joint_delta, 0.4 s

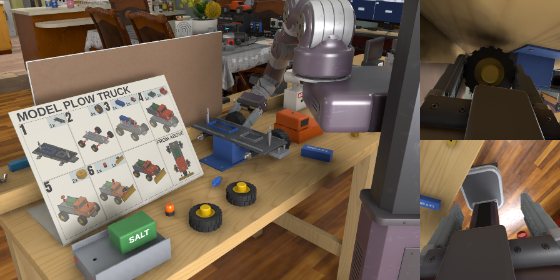R joints -13 17 12 133 0 18 13, 326 -127 1019, 0 0 -100, 0 -100 0, 94. L joints 5 85 31 16 141 -92 147, 431 365 849, -61 58 -54, -69 -73 0, 75. Torso joints 794. Base. Camera -801 406 1329, 91 4 -40, 4 -100 -2

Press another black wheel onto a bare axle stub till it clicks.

L502467540512492524507490 B500500500
